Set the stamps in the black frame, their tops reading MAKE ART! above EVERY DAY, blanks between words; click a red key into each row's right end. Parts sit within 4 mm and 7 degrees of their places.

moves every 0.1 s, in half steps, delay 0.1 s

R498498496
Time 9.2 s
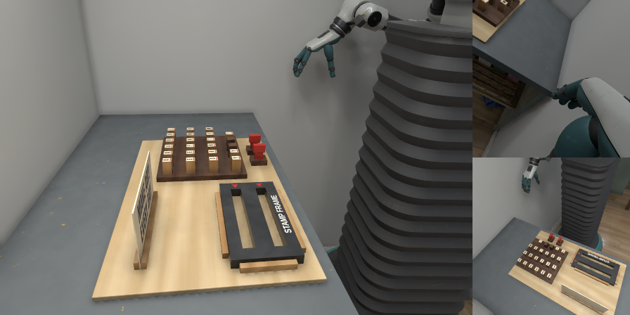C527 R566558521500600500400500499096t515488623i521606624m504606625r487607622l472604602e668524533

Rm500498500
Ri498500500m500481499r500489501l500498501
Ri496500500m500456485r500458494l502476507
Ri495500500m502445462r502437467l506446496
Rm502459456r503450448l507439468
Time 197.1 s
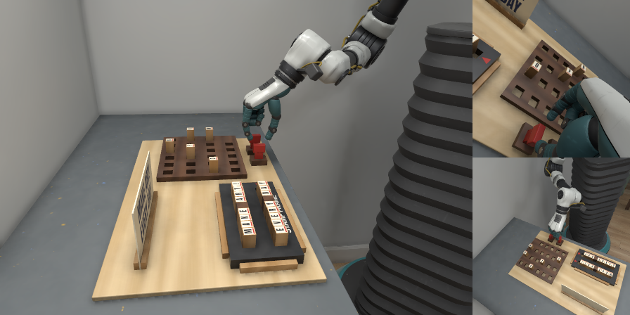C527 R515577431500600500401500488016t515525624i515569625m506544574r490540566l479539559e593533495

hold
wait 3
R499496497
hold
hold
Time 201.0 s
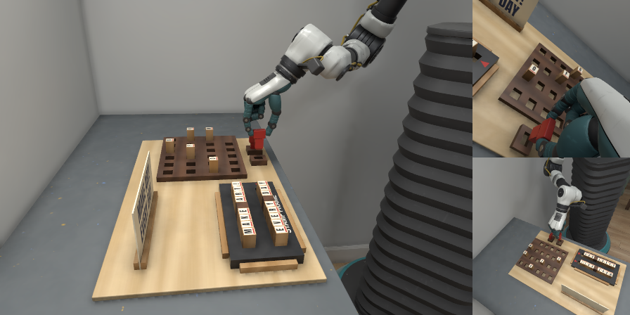C527 R515573430500600500401500488013t515527624i515567625m506544566r491540559l479539553e592532495

R499472447t500508498i501492498m500501498
R498484427t500509498i501491498m500501498l500501499
R498492412t500510498i501490498r500501499
R499498403t501511497i502489497l500501499
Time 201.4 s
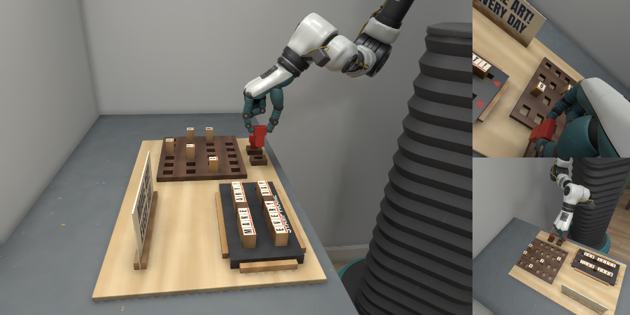C527 R514568419500600500401500488014t515527624i515567625m506545563r490541557l478541552e593536483

R497498402r500502499l500501499
R497498410i501490498
R497496424
R500500442
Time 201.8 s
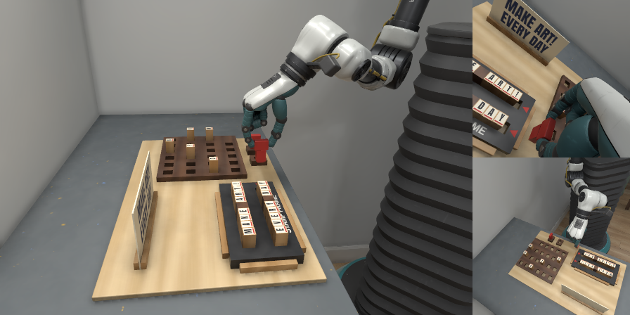C527 R514569400500600500401500488014t515527624i515568625m506545562r490543556l478542551e595539458

R501504462t501510498i502488497
R502510479t501509498i502489497
R502512489i502490497
R503510495t501509498i501491498
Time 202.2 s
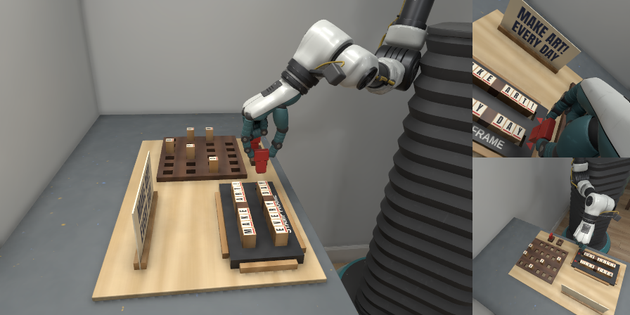C527 R513570392500600500401500488014t515527624i515567625m506545562r490543556l478542551e596538448

Rt501510498i501490498
Rt501511498
Ri501489497
Rt501510498i501490498
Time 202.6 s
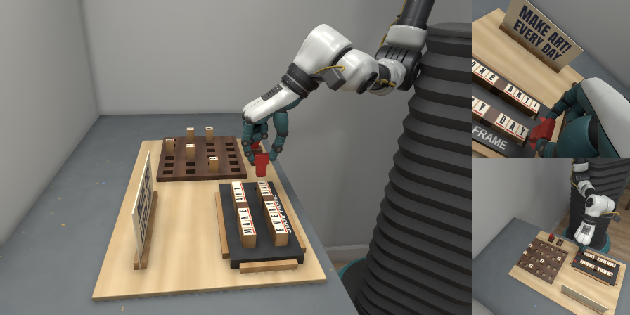C527 R513572392500600500401500488014t515527624i515567625m506545562r490543556l478542551e596538448

Rt501508498i501492498
Rt501506499i501494499m500500501l500500501
Rt500504499i501495499m500500502r500500501
R503496502i501496499m500499503r500499503l501499502
Rt500503499i500497499m500499504r500499503l501499503
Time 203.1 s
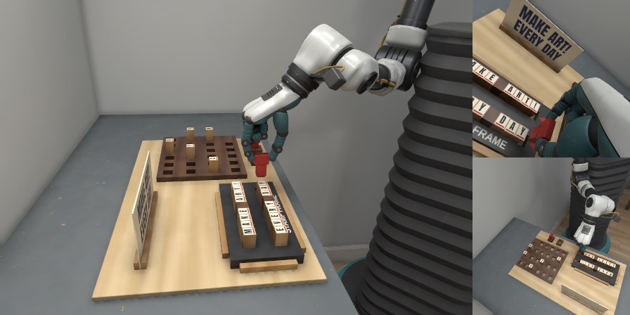C527 R513572392500600500401500488014t515527625i515568625m506545563r490543556l478542551e596538448

Rm500499504r500499503l501499503
Rt500507499i500494499
R501498498t501511498i502489498m500501500r500500499l500500499
R503502499499500502500t501511497i502488497m500501498r500501498
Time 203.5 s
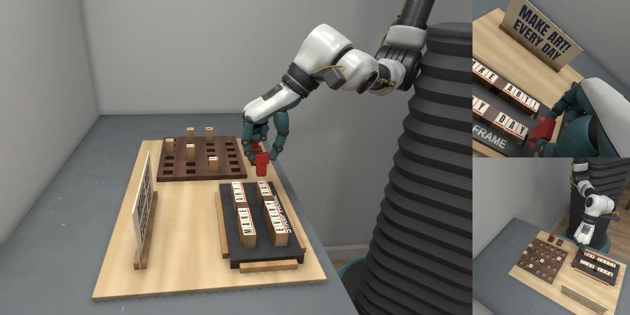C527 R513572392500600500401500488014t515526624i515568625m506543568r490541560l479541555e597538448

R504506501498500503500m500500497r500501497l500501498
R504518501t501508498i501491498m500500497l500501498
R503526499499500502500
R503530499t501511498i501490498r500501499
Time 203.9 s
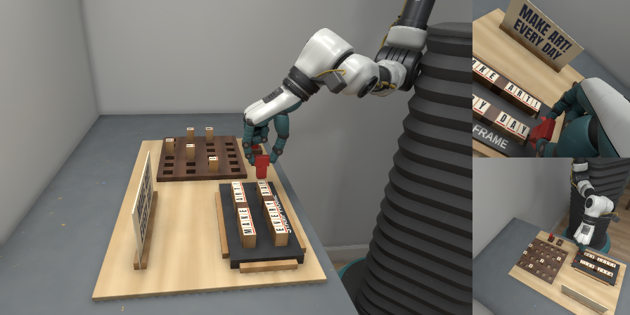C527 R514574392498600499401498488013t515527624i515567625m506544565r490542557l478541552e598539449

R503528499m500501499
R503528499t500510498
R503524499t500508498i501492498
R502516501t500506499i501493499m500500501
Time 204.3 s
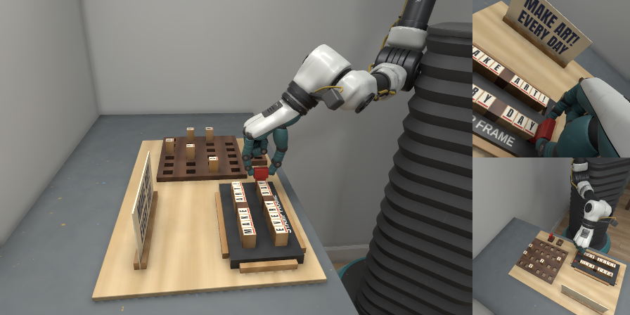C527 R514581392498600499401498488014t515527624i515567626m506545563r490543557l478542551e599539450

R502510501t500504499i500495499m500499502r500499501l501499501
Rt500504499i500496499m500499503r500499502l501499502
Rt500503499m500499504r500498503l501499503
Ri500497499m500500504r500499504l500499503
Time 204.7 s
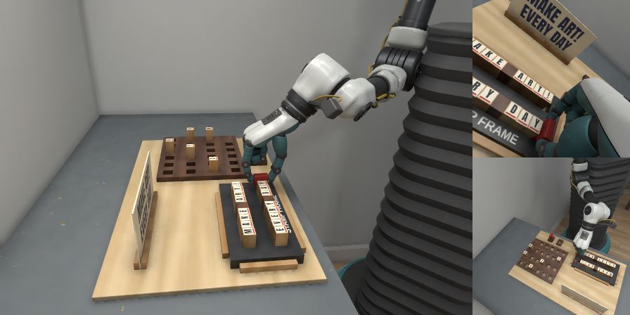C527 R514583392498600499401498488014t515526624i515568626m506544565r490542558l479541552e599539450

Rt501505499i501495499
R501498498m500500501r500500501
Rt500502500i500498500m500500499r500500499l500500499
Rt500499500i500501500r500500498
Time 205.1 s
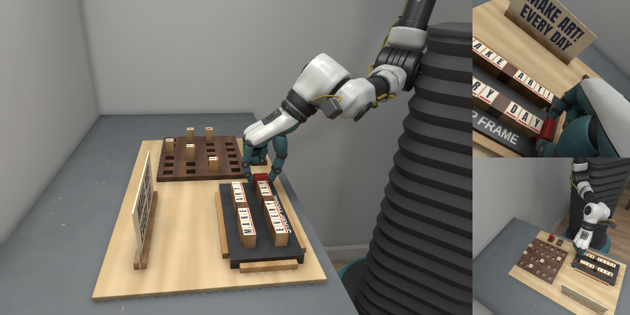C527 R514584392498600499401498488014t515526624i515568625m507544568r490541561l478540555e599539450

Rt500496500i500503500
Rt500495500i500505500
Rt500494500i500506500m500500502r500500502l501500502
Ri500504500m500500505r500499505
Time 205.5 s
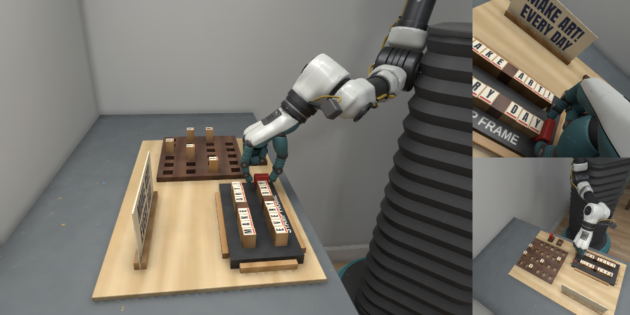C527 R514584392498600499401498488020t515522624i515572626m507544567r490541560l478540554e599539450

Rt500498500m500500505l500500502
R503494499m500500504r500499503l500500502
R503486499r500500502
R502476501l500500502
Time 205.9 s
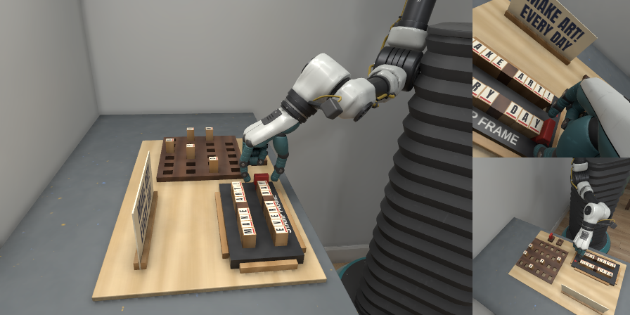C527 R514583392498600499401498488025t515519624i515575625m507544573r491540564l478540557e599539450

R502468504m500500501
R502466511
R501472527l500500501
R501482546l501499501
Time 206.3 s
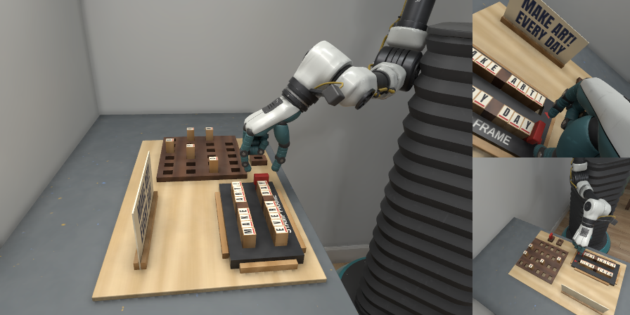C527 R514577394498600499401498488025t515519624i515575625m507544574r491540566l478540559e598539451

R501490568
R500494587501500498500
R500498594
R500498594
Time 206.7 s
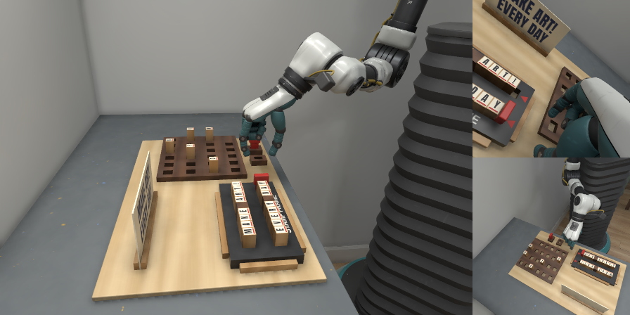C527 R513576409499600499401499488025t515519624i515575625m507544574r491540566l479539560e597540465

R500496594
R500496594501500498500
R500498591
R498498590
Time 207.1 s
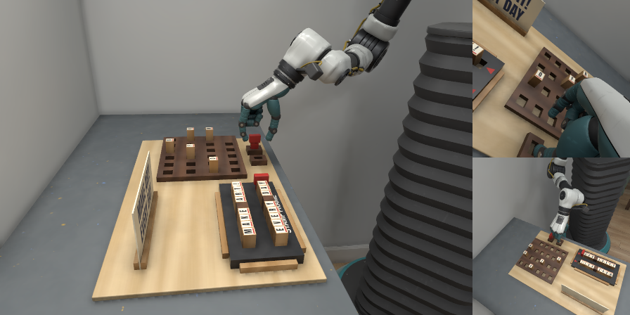C527 R513576429499600499401499488025t515519624i515575625m507544574r491540566l479539560e593534489

R500500577
R500502558503500499500
R502504537
R500504519
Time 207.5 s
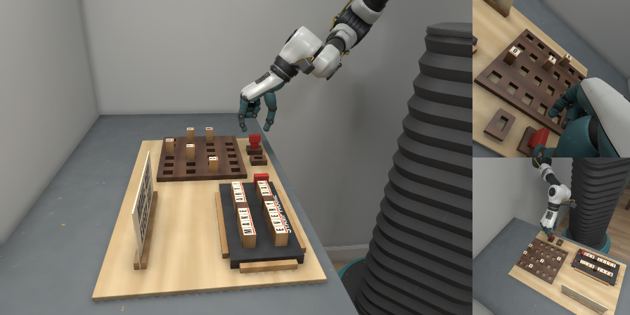C527 R513577444500600500401500488025t515519624i515575625m507544574r491540566l479539560e587521511

R501502506500500500500
hold
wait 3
R499498497
R499498494
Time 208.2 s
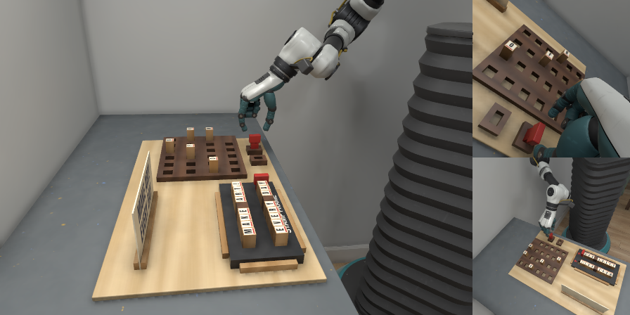C527 R513578446500600500401500488025t515519624i515575625m507544574r491540566l479539560e586518514

hold
hold
hold
R501506498
R501514498
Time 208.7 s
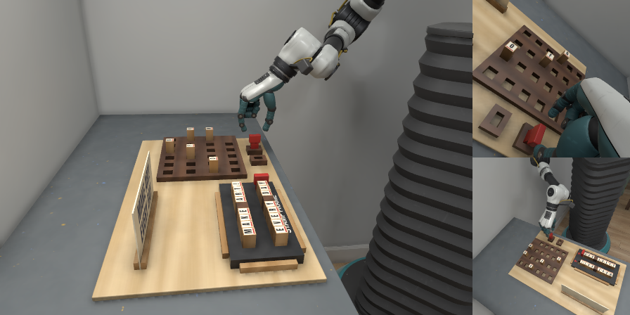C527 R513578446500600500401500488025t515519624i515575625m507544574r491540566l479539560e586518513

R501520498
R501524498
R499520497
R499514497
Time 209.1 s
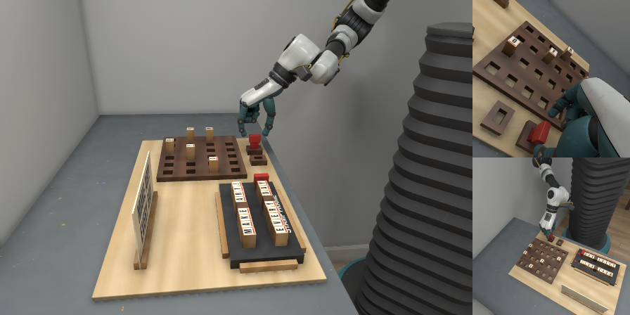C527 R513582446500600500401500488025t515519624i515575625m507544574r491540566l479539560e589521511

R501506498
hold
hold
hold
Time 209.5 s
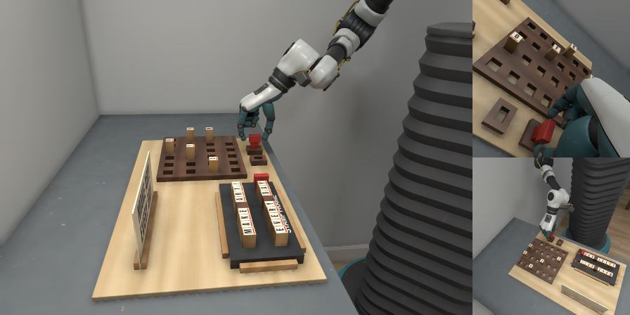C527 R513584446500600500401500488025t515519624i515575625m507544574r491540566l479539560e590523510

Rt500505500i500495500
hold
Rt500505500i500495500
Rt500504500i500495500
Ri500496499
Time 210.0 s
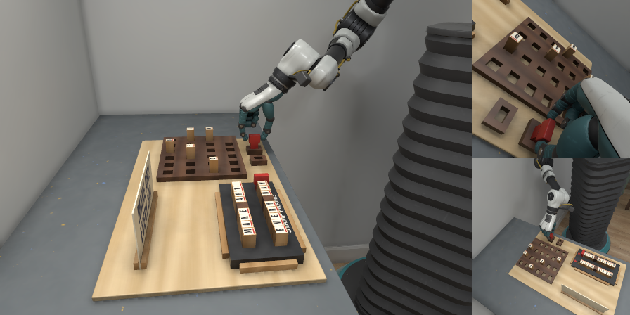C527 R513584446500600500401500488017t515524624i515570626m507544574r491540566l479539560e590523510

Rt501507498i501492498m500500498r499500498l500501498
Rt501511497i502489497m500500497r500500497l500500497
Rt501511497m500500497
R501490498i501490498m500500497r500500497l501500497
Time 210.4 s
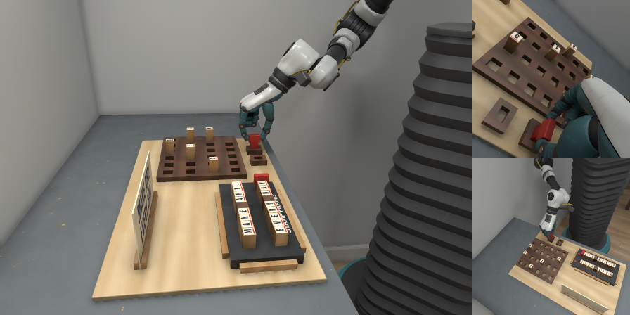C527 R513584446500600500401500488013t515526624i516567625m507544572r490540563l479539557e590523510

R501478498m500500497r500500497
R499462497m500500497l501501498
R499448497m500500497r500500497l500500498
R500442493
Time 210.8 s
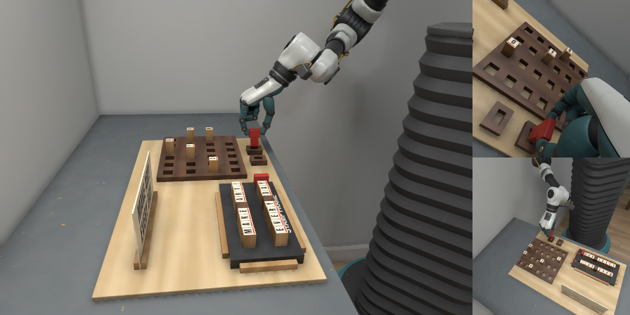C527 R513579446500600500401500488013t515527624i515567625m507544568r491540560l479540555e588520512

R498450484m500500497r500501497l500500498
R493460464
R486472441m500500497l500501499
R483484417m500501498r499501499l500501499
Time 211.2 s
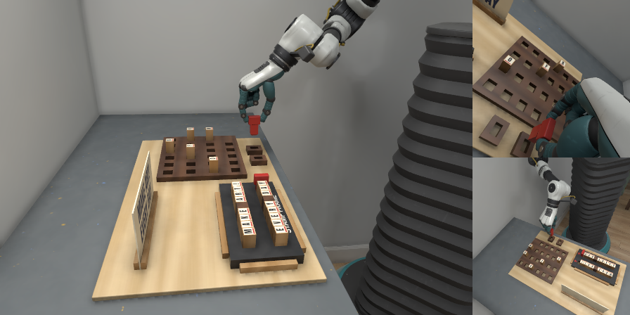C527 R512570441500600500401500488013t515527624i515567625m507544565r491541557l479540552e582516513

R478494399
R477498389
R477498389r500501499l500501499
R479498390
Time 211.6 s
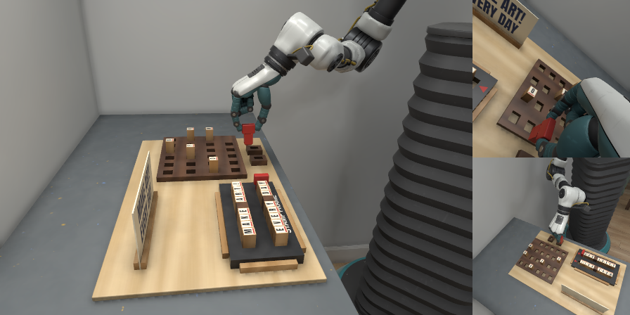C527 R507569421500600500401500488014t515527624i515567625m507545563r490542557l479541552e586533486

R478496392
R480496400
R484496412
R490500436
